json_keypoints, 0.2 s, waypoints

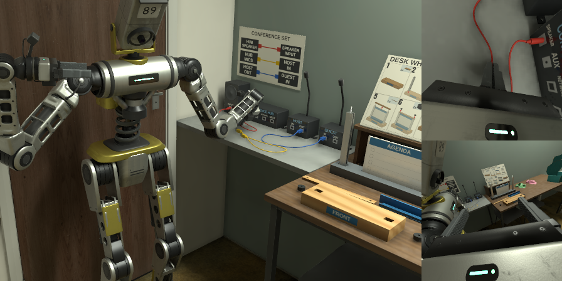R 265 -276 454, 30 95 -7, 95 -30 4, 110. L -118 663 24, -60 14 -79, 22 97 0, 2. Base. Camera 1496 -778 737, -74 58 -35, 61 80 3
{"right": {"points": [228.9, -389.9, 462.3, 203.4, -256.3, 451.2, 327.2, -295.4, 456.7]}, "left": {"points": [-46.2, 647.0, 118.5, -115.8, 674.2, 23.9, -120.8, 652.6, 23.9]}, "base": [0.0, 0.0, 0.000]}

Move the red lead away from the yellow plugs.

{"left": {"points": [-46.3, 647.1, 112.6, -113.1, 685.9, 17.8, -123.5, 640.9, 18.0]}}
